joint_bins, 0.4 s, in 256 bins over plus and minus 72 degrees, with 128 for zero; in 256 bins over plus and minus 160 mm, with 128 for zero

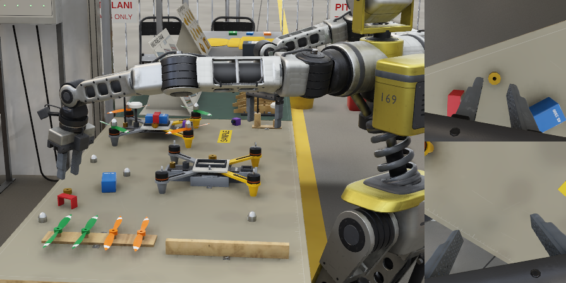R joints 100 9 -108 81 -77 75 -31, 465 3 95, 1 0 -100, 99 17 1, 96. L joints 100 70 -123 48 -70 63 -7, 457 643 62, 20 7 -98, 31 -95 0, 34. Torso joints 421. Base. Camera -1071 1308 619, 78 -56 -28, -59 -81 0

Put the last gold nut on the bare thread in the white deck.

128 128 128 128 128 128 128 222 122 125 129 123 132 126 125 80 128 128 128 128
